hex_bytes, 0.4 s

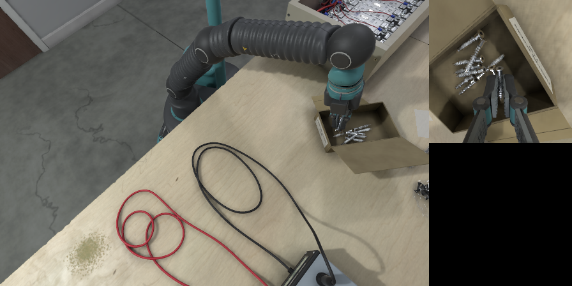R 273 562 318, 24 96 -13, -86 27 42, 5. Camera 592, -9 90 43, 100 10 0

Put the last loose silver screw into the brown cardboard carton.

8028007FD800800800D47
